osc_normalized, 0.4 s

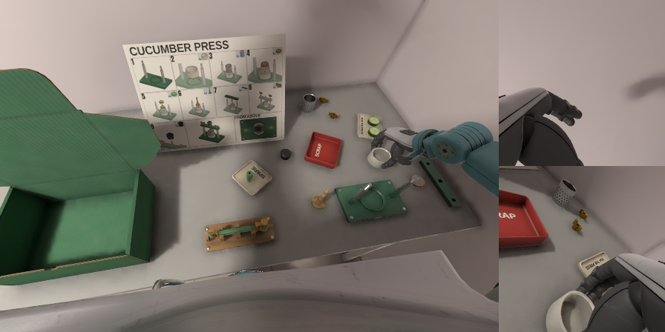R 438 -449 27, 0 0 -100, 100 -4 0, 51, tips 15 13 124, 22 78 125, 4 79 125. L 580 61 601, 42 -11 -90, -87 22 -44, 96, tips 15 12 123, 21 -106 124, 4 -106 125. Base. Camera 125 -8 561, 52 -6 -85, -12 -99 0

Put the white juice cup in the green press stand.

[-0.103, 0.137, 0.152, 0.001, 0.006, 0.119, 0.26, 0.001, 0.008, -0.001, -0.004, -0.015, 0.000, -0.001, -0.011, -0.002, 0.000, 0.000, 0.000, 0.000, 0.000, 0.000, -1.00, 0.000, 0.000, 0.000, 0.000, 0.000, 0.000, 0.000, 0.000, 0.000, 0.000, 0.000, 0.000]
